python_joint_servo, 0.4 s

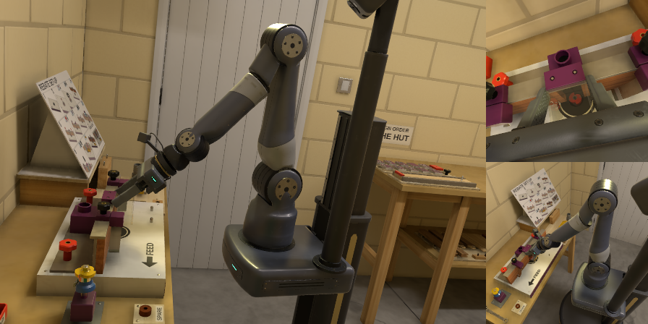R joints -4 13 126 52 -10 135, 473 -2 135, 74 -8 -67, -12 -99 0, 57. Torso joints 486. Base. Camera 541 1043 542, -33 -91 -26, -94 30 15
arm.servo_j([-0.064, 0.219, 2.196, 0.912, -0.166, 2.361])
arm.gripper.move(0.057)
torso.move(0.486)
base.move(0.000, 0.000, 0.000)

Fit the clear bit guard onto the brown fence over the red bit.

arm.servo_j([-0.062, 0.237, 2.193, 0.915, -0.158, 2.358])
arm.gripper.move(0.048)
torso.move(0.484)
